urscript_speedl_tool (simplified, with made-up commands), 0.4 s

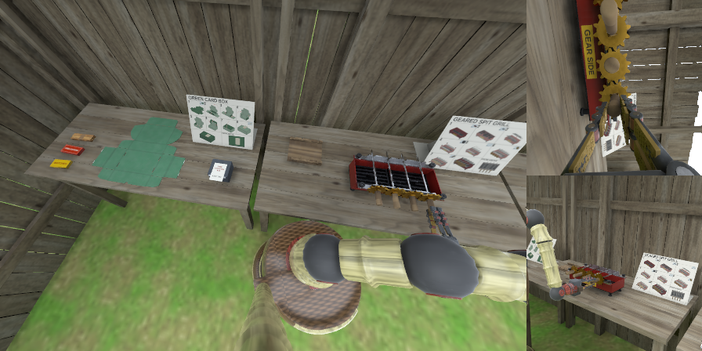R 784 802 232, 18 4 98, 1 -100 4, 23. Base. Camera 923, 0 88 47, 100 0 0

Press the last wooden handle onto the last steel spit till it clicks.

speedl(in_tool([0.001, 0.001, 0.008, 0.00, 0.00, 0.00]), a=5)
rq_move(179)
set_base([0.000, 0.000, -0.002])
